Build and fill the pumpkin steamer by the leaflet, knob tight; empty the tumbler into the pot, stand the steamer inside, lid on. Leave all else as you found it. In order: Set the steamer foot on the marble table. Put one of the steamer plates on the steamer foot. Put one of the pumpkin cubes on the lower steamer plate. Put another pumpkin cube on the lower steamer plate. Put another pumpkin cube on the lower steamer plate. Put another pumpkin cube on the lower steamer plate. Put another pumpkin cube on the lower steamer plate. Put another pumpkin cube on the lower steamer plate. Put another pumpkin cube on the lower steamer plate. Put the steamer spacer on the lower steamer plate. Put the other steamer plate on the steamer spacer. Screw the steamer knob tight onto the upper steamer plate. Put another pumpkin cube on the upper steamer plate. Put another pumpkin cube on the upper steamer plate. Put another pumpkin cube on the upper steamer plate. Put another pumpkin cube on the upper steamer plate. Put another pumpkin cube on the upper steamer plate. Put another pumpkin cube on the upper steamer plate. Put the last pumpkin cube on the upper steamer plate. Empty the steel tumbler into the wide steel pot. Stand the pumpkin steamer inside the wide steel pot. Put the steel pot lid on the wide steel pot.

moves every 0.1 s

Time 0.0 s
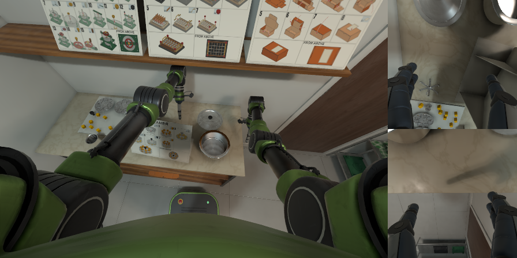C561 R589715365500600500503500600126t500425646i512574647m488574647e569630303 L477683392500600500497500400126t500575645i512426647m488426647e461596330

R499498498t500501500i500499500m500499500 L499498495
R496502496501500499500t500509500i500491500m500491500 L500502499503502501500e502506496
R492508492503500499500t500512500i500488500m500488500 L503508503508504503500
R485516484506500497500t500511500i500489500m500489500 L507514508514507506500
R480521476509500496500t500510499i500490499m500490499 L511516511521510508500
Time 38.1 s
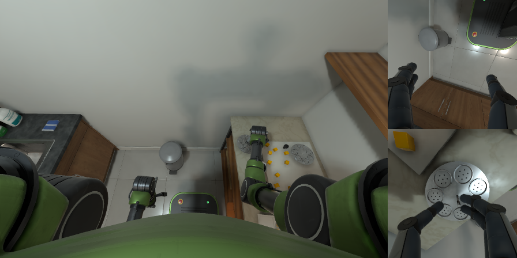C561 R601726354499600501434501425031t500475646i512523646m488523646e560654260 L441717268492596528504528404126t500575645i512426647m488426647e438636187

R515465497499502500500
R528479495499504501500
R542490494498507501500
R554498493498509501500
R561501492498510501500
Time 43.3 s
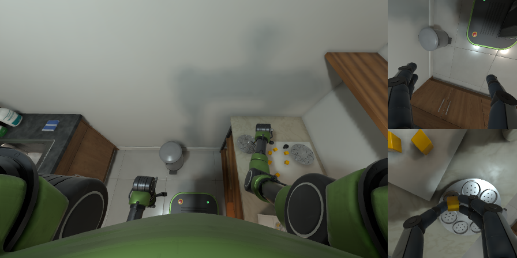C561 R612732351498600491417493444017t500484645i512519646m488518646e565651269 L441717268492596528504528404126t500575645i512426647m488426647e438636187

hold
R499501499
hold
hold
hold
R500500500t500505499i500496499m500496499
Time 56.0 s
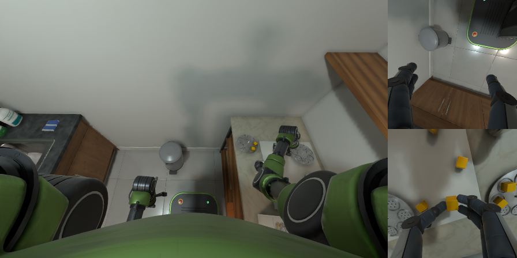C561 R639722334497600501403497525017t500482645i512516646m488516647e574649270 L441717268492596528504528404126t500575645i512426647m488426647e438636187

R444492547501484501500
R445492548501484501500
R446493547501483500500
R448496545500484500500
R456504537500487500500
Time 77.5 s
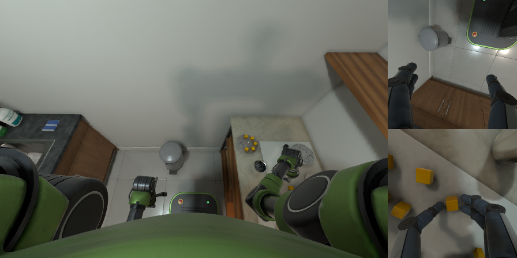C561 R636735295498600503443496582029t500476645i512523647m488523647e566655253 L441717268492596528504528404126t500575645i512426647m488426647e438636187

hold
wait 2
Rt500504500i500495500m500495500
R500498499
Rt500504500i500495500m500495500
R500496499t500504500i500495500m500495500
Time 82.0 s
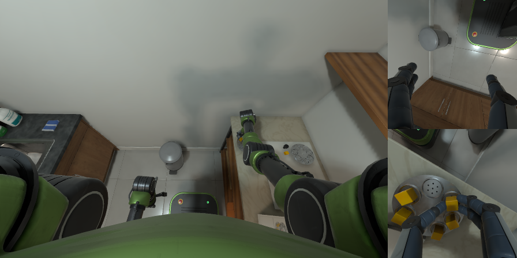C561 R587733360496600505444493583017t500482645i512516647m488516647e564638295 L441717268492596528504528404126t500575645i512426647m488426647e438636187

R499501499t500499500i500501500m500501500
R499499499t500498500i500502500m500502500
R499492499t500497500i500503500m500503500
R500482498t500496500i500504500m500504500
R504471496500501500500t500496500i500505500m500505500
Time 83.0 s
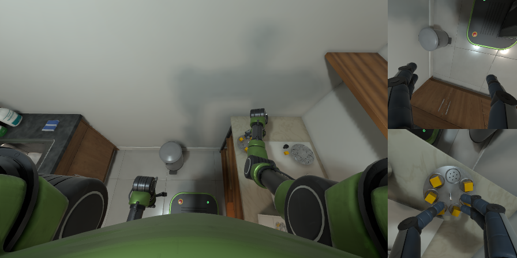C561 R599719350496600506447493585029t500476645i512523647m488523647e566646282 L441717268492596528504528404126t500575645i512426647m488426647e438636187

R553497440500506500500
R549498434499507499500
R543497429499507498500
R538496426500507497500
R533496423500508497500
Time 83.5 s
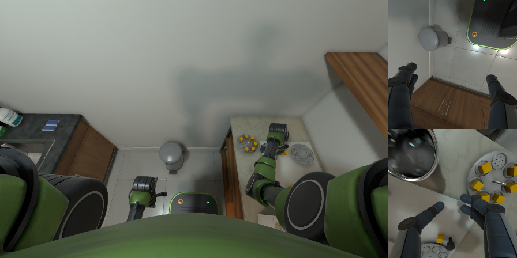C561 R618718323497600506455493589029t500476645i512523647m488523647e567652264 L441717268492596528504528404126t500575645i512426647m488426647e438636187

R529496422499508497500
R525497421498508499500
R522497422497507500500
R517498427497507501500
R514500435498506500500
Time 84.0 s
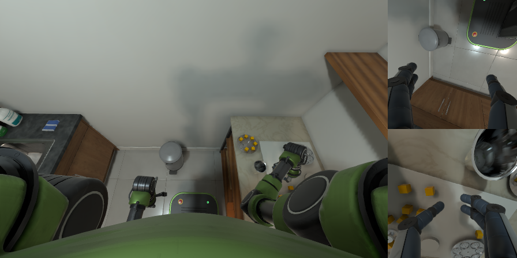C561 R628717294498600505464495593029t500476645i512523647m488523647e560656248 L441717268492596528504528404126t500575645i512426647m488426647e438636187

R509510449499505500500
R506519464499504499500
R503523479
R502521490
R501514496
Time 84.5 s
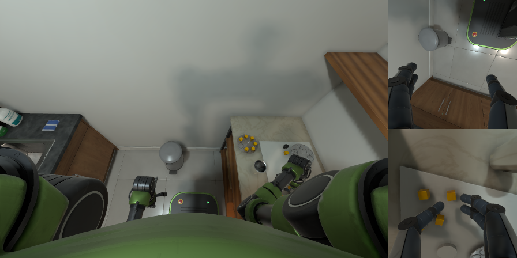C561 R630724279499600504469496595029t500476645i512523647m488523647e556656244 L441717268492596528504528404126t500575645i512426647m488426647e438636187

R500507499500500500500
hold
R499500500
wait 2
R499505500
R500511500
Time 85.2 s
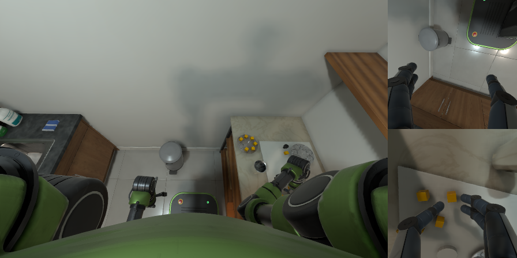C561 R630726279499600504469496595029t500476645i512523647m488523647e556656244 L441717268492596528504528404126t500575645i512426647m488426647e438636187

R500518500499499500500
R500521500
R500520500
R500516500
R500510500
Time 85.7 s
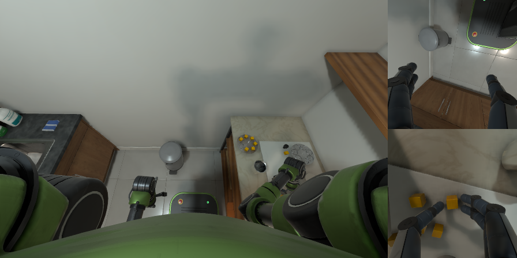C561 R631734279499600503468497595029t500476645i512523647m488523647e558656245 L441717268492596528504528404126t500575645i512426647m488426647e438636187

hold
hold
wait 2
R499499500t500504500i500494499m500494499
R499498500
Rt500504500i500494500m500494500
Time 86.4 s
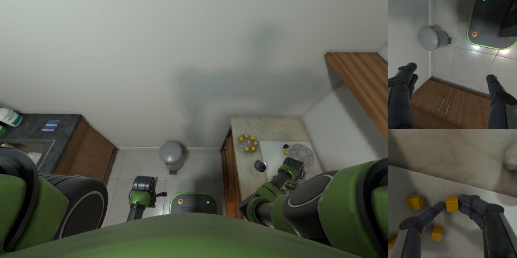C561 R631735279499600503468497595023t500479645i512520647m488519646e558656246 L441717268492596528504528404126t500575645i512426647m488426647e438636187

R500497500t500504500i500495500m500496500
R500491500t500504500i500495500m500496500
R500484501t500501500i500499500m500499500
R500473507501498500500t500504498i500497498m500497498
R501466517501494500500t500508496i500494497m500494497
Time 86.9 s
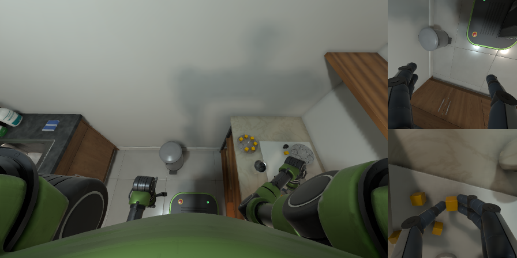C561 R631730280499600503468497595019t500480646i512517647m488517647e557656245 L441717268492596528504528404126t500575645i512426647m488426647e438636187

R501467535502488501500t500511496i500492497m500492497
R499474552502482501500
R490483566502477502500t500509497
R480489573503473502500
R468494574503471501500i500492497
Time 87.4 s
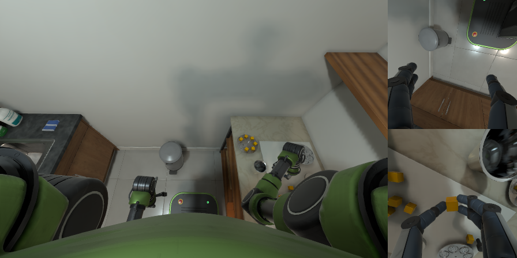C561 R629720301496600505446494584017t500482645i512517646m488516646e561655251 L441717268492596528504528404126t500575645i512426647m488426647e438636187

R458497572502470500500
R449499568501470499500
R444498565500471498500
R438498560499472498500
R436496556498473498500
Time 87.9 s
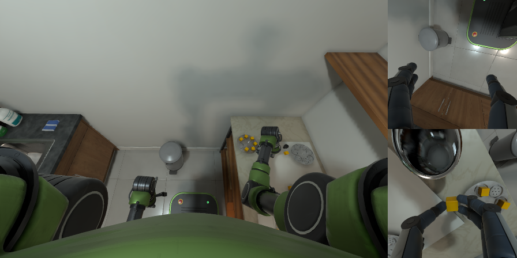C561 R609719329496600503416495555017t500482645i512516646m488516646e561654258 L441717268492596528504528404126t500575645i512426647m488426647e438636187

R438496550498473498500
R444498545499474499500
R456506536500478500500
R468514527501483501500
R481519516501490501500
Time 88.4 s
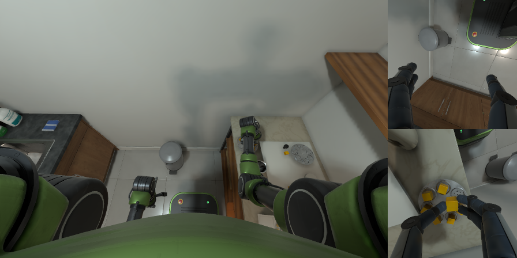C561 R589720346498600500403498526017t500482645i512516646m488516646e558653266 L441717268492596528504528404126t500575645i512426647m488426647e438636187

R491519508501495501500
R497514502
hold
hold
hold
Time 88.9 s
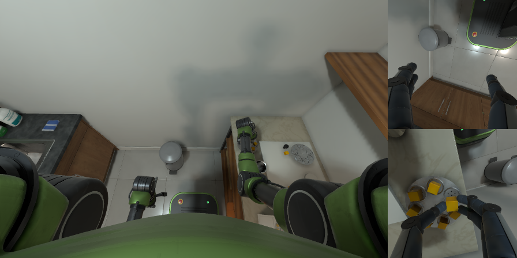C561 R586726349497600500402497519017t500482645i512516646m488516646e557652268 L441717268492596528504528404126t500575645i512426647m488426647e438636187

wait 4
R500499499
hold
hold
R500507499499499501500
R500515498499499502500
R500520498
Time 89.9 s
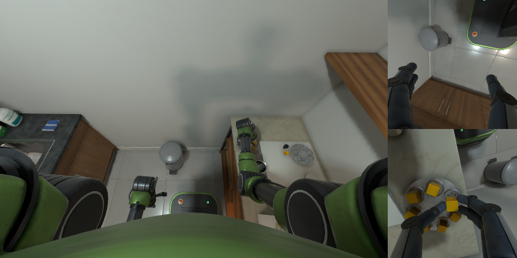C561 R586729348495600500402496519017t500482645i512516646m488516646e558652269 L441717268492596528504528404126t500575645i512426647m488426647e438636187

R499518498
R499512499500500501500
hold
hold
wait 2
R500500499t500504499i500496499m500496499
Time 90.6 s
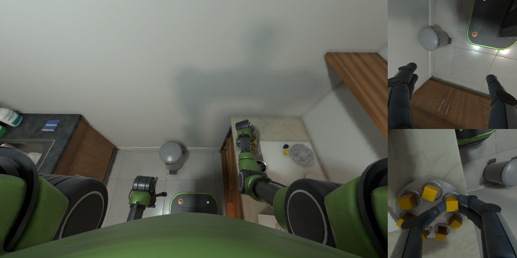C561 R586733348494600499402494519017t500482645i512516646m488516646e558652270 L441717268492596528504528404126t500575645i512426647m488426647e438636187

R500501499t500499500i500499500m500499500
Rt500499500i500502500m500502500
R500499500t500498500i500503500m500503500
R500491500t500497500i500504500m500504500
R501481499
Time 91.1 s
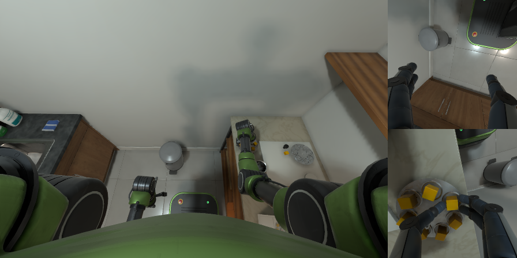C561 R586732348494600500402494519024t500478645i512520646m488519646e558652270 L441717268492596528504528404126t500575645i512426647m488426647e438636187

R506471494500501500500i500503500m500503500
R513466487500503500500m500503500
R528469475500508500500t500499500
R541477463500512500500i500501500
R554486453500515499500
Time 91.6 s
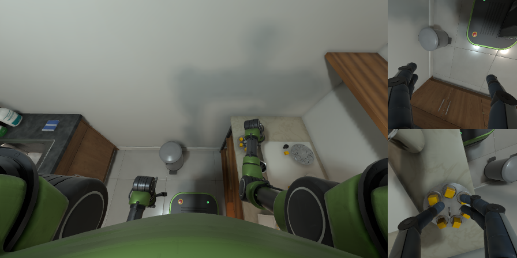C561 R595721340494600500404494528029t500477645i512522647m488523646e559653263 L441717268492596528504528404126t500575645i512426647m488426647e439636187

R560492446500516499500
R563496442500517499500
R564497441500518499500
R563497440499519499500
R562496438499519499500
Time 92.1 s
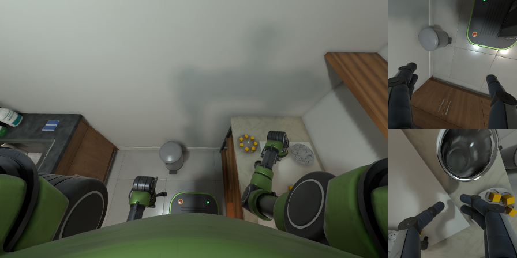C561 R621719317495600502414494550029t500476645i512523647m488523646e561655254 L441717268492596528504528404126t500575645i512426647m488426647e438636187

R561496437499519499500
R560496436499519498500
R559496435499520498500
R559495435499520498500
R560495436499520499500
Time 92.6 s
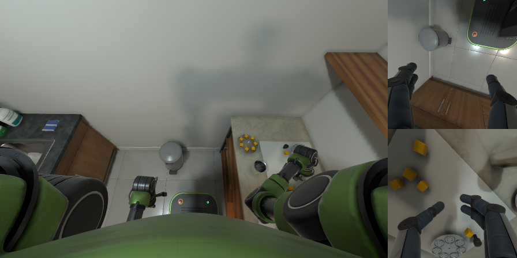C561 R643718294496600503429495570029t500476645i512523647m488523646e565655251 L441717268492596528504528404126t500575645i512426647m488426647e438636187

R560496436499519499500
R561496436499519499500
R560496437499520498500
R560496438499520498500
R557498441499519498500
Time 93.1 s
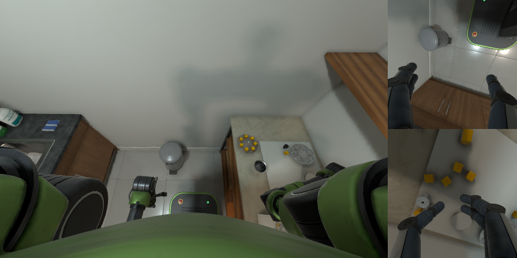C561 R670716265498600503453496588029t500476645i512523647m488523646e579652252 L441717268492596528504528404126t500575645i512426647m488426647e438636187

R549506449499516499500
R538513460499513499500
R524518474
R512518486499505499500
R504513495
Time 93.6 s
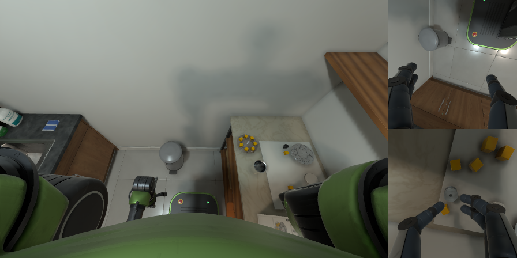C561 R682722252499600503467497594029t500476645i512523647m488523646e594646251 L441717268492596528504528404126t500575645i512426647m488426647e438636187

hold
hold
hold
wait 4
R498499500
hold
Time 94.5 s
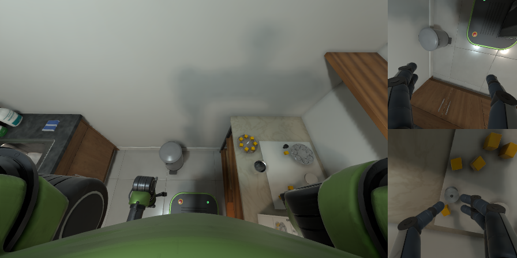C561 R683723252499600502467498594029t500476645i512523647m488523646e595646251 L441717268492596528504528404126t500575645i512426647m488426647e438636187

hold
hold
R499502500t500495500i500505500m500505500
R499506500t500492500i500508500m500508500
R498512499
R498516498
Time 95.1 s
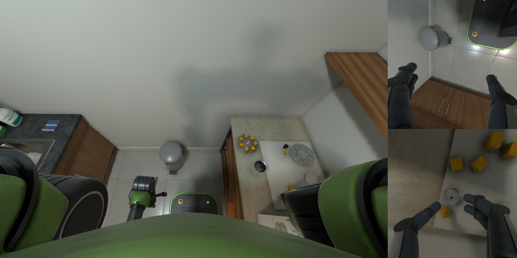C561 R682726252499600502467497594043t500469645i512530647m488530646e596645251 L441717268492596528504528404126t500575645i512426647m488426647e438636187

R498518498i500502500
R498517498
R499514499
R499510500
hold
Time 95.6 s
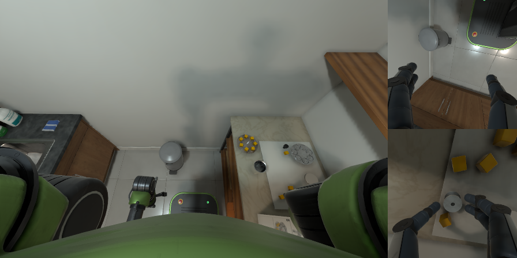C561 R682732251499600502467497594045t500468645i512531647m488531646e598644251 L441717268492596528504528404126t500575645i512426647m488426647e438636187

R499502500
hold
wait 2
Rt500504500i500495500m500495500
hold
Rt500504500i500495500m500495500
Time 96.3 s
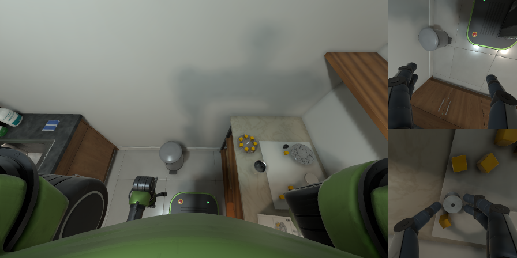C561 R682733251499600502467497594039t500471645i512528647m488528646e598644251 L441717268492596528504528404126t500575645i512426647m488426647e438636187

Rt500504500i500495500m500495500
Rt500504500i500495500m500495500
Rt500504500i500495500m500495500
Rt500504500i500495500m500495500
Rt500499500i500498500m500500501
Rt500504499i500497499m500497499
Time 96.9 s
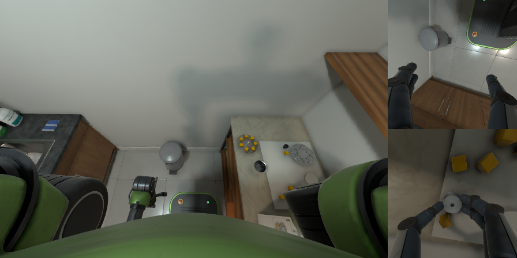C561 R682733251499600502467497594029t500476645i512522647m488522647e598644251 L441717268492596528504528404126t500575645i512426647m488426647e438636187

Rt500509497i500493497m500493497
hold
Rt500509497i500494498
R499495500t500509498
R499487500i500494499
